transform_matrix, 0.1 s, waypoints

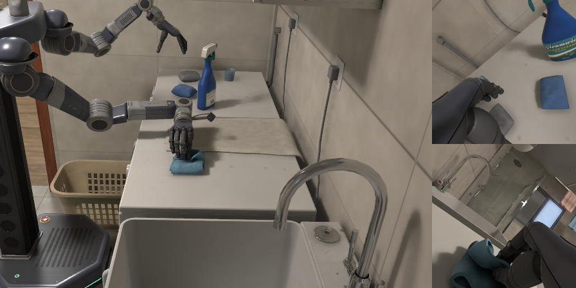R 605 -265 39, 1 -71 -70, 1 -70 71, 3, tips 15 31 125, 21 49 125, 3 50 127, -13 47 122, -28 49 109. L 515 446 178, 0 0 -100, -100 0 0, 96, tips 15 12 123, 21 -106 124, 4 -106 125, -13 -107 122, -28 -104 102. Camera 620 -1495 744, 6 88 -47, 100 -4 5
right matrix: 1.000 0.010 0.013 0.605 0.016 -0.701 -0.713 -0.265 0.002 0.713 -0.701 0.039; gripper: 0.003; thumb: 0.015 0.031 0.125; index: 0.021 0.049 0.125; middle: 0.003 0.050 0.127; ring: -0.013 0.047 0.122; little: -0.028 0.049 0.109
left matrix: 0.000 -1.000 -0.002 0.515 -1.000 0.000 -0.001 0.446 0.001 0.002 -1.000 0.178; gripper: 0.096; thumb: 0.015 0.012 0.123; index: 0.021 -0.106 0.124; middle: 0.004 -0.106 0.125; ring: -0.013 -0.107 0.122; little: -0.028 -0.104 0.102

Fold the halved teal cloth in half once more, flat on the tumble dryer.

right matrix: 1.000 0.011 0.013 0.605 0.017 -0.700 -0.714 -0.260 0.001 0.714 -0.700 0.039; gripper: 0.000; thumb: 0.017 0.048 0.120; index: 0.020 0.039 0.122; middle: 0.004 0.044 0.124
left matrix: 0.000 -1.000 -0.001 0.515 -1.000 0.000 0.000 0.446 0.000 0.001 -1.000 0.178
